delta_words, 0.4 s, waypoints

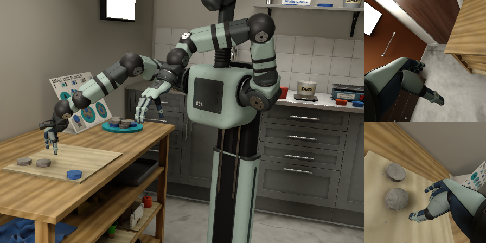R -479 486 1475, 1 100 1, -64 0 77, 44, tips 13 0 105, 12 78 105, 5 36 62, -8 34 56. L -83 271 1188, 0 100 0, 68 0 74, 81, tips 13 10 103, 18 -89 104, 3 -89 105, -11 -90 102. Base. Camera 549, 1 23 97, 100 -6 0

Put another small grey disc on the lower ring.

R left 12 down 2 near 34 ccw 3 open 1t499500500i500500500m500501499r500500499 L right 0 B500500501
